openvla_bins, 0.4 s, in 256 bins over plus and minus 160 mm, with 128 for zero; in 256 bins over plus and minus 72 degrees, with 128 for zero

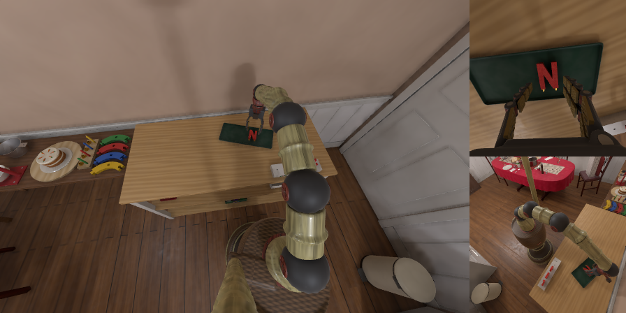R 129 -187 1073, -4 58 81, 96 24 -12, 72. Base. Camera 1726, 0 -49 -87

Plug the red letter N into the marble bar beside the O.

128 130 140 130 127 124 139 128 128 128
